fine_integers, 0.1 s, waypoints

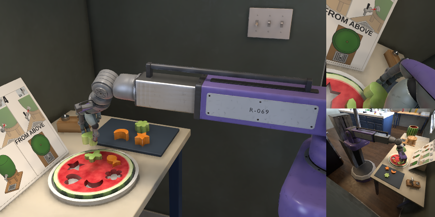R 766 133 98, 0 1 -100, 94 -33 0, 45, tips 15 16 122, 23 77 123, 6 75 123, -8 29 67, -17 31 59. Base. Camera 40 841 638, 48 -77 -42, -85 -52 -2
76598,13263,9807,-25568,-18155,-69,4482,1510,1574,12190,2339,7655,12300,618,7458,12270,-783,2858,6680,-1665,3092,5888,0,0,0

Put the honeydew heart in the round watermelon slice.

73110,22846,9807,-30558,-7150,80,3094,1602,2319,12087,2295,7299,12280,616,7026,12179,-810,2867,6569,-1614,3094,5994,54,24,1
